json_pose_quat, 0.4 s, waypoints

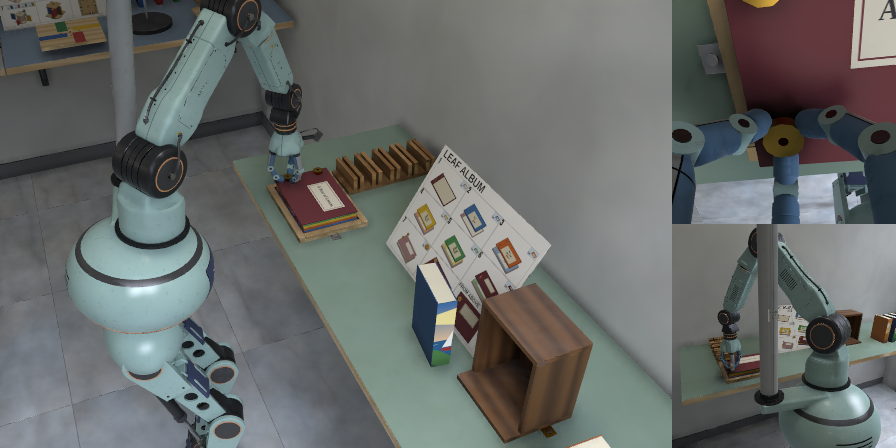R 322 306 59, 1 1 -100, -44 -90 -1, 20, tips 0 -18 146, 15 8 146, -15 11 146. Base. Camera 73 -1390 1198, 18 77 -61, 97 -22 0
{"arm": {"position": [0.322, 0.306, 0.059], "rotation": [0.004, -0.974, 0.228, -0.002], "gripper": 0.020, "thumb": [0.000, -0.018, 0.146], "index": [0.015, 0.008, 0.146], "middle": [-0.015, 0.011, 0.146]}, "base": [0.000, 0.000, 0.000]}

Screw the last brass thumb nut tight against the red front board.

{"arm": {"position": [0.321, 0.306, 0.059], "rotation": [0.003, -0.969, 0.247, -0.002], "gripper": 0.005, "thumb": [0.000, -0.008, 0.142], "index": [0.001, 0.003, 0.140], "middle": [-0.004, 0.002, 0.140]}}
